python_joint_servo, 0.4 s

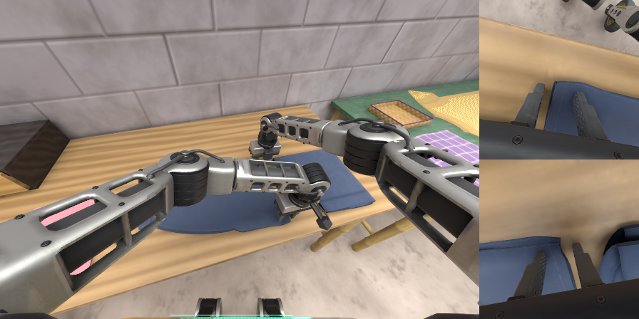R joints 73 8 -101 42 -85 66 -162, 556 -85 815, -2 10 -99, 26 -96 -10, 36. L joints 63 -20 -100 60 -111 83 100, 333 -153 815, -2 10 -99, -26 96 10, 39. Torso joints 464. Base. Head 0 48. Camera 117 1 1335, 67 0 -74, 0 -100 0
right.servo_j([1.278, 0.148, -1.769, 0.741, -1.492, 1.160, -2.820])
right.gripper.move(0.036)
left.servo_j([1.104, -0.347, -1.743, 1.043, -1.939, 1.456, 1.737])
left.gripper.move(0.039)
torso.move(0.464)
base.move(0.000, 0.000, 0.000)
head.move(0.001, 0.839)

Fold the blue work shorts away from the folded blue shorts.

right.servo_j([1.270, 0.137, -1.765, 0.727, -1.487, 1.159, -2.826])
right.gripper.move(0.025)
left.servo_j([1.102, -0.334, -1.745, 1.059, -1.936, 1.458, 1.740])
left.gripper.move(0.029)
